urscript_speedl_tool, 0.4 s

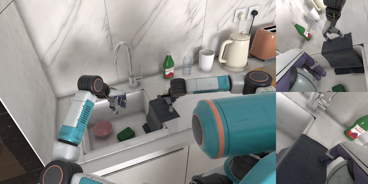R 105 722 815, 0 100 -1, -15 1 99, 75, tips 15 2 122, 24 92 122, 7 92 123, -9 32 78, -18 32 70. L -133 584 661, 0 100 0, -59 0 -80, 33, tips 15 -24 122, 21 -71 123, 5 -71 122, -13 -72 119, -27 -74 108. Camera 1653, -5 60 80, 100 9 0

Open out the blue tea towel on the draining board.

speedl(in_tool([0.073, -0.010, -0.001, 0.00, 0.00, 0.00]), a=5) # right
rq_move(53) # right
set_thumb([0.001, 0.002, -0.003]) # right
set_index([0.000, 0.000, 0.000]) # right
set_middle([0.000, 0.000, 0.000]) # right
set_ring([0.000, 0.000, 0.000]) # right
set_little([0.000, 0.000, 0.000]) # right
speedl(in_tool([0.000, 0.000, 0.000, 0.00, 0.00, 0.00]), a=5) # left
rq_move(166) # left
set_thumb([0.000, 0.000, 0.000]) # left
set_index([0.000, 0.000, 0.000]) # left
set_middle([0.000, 0.000, 0.000]) # left
set_ring([0.000, 0.000, 0.000]) # left
set_little([0.000, 0.000, 0.000]) # left
